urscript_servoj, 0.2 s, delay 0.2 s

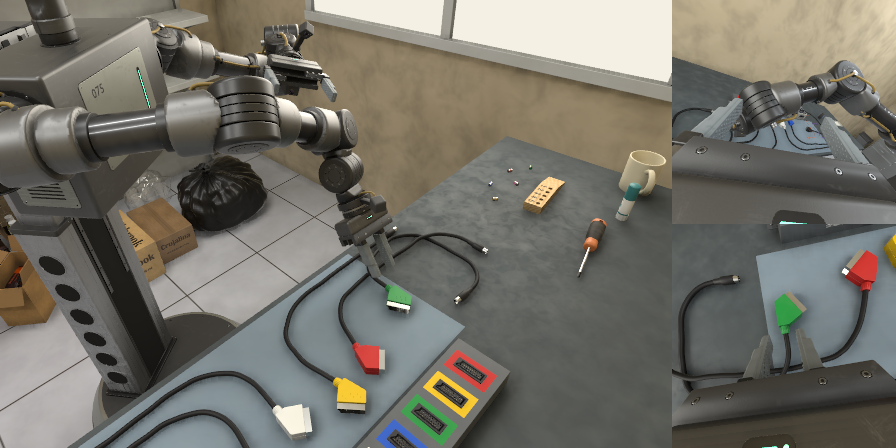R joints 97 -10 -127 68 -75 -9 25, 647 -99 59, 42 -38 -82, -59 -81 7, 34. L joints 50 45 -30 137 -43 -13 -71, 475 83 352, 43 -90 -7, -85 -43 30, 110. Torso joints 700. Camera 668 -767 690, -13 78 -61, 99 14 -4
servoj([1.6976, -0.1694, -2.2204, 1.1952, -1.3012, -0.1628, 0.4376]) # right
rq_move(176) # right
servoj([0.8798, 0.7802, -0.5284, 2.3923, -0.7579, -0.2202, -1.2387]) # left
rq_move(0) # left
set_torso([0.700])

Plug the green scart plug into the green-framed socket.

servoj([1.6227, -0.1772, -2.2564, 1.0634, -1.2507, -0.1255, 0.3357]) # right
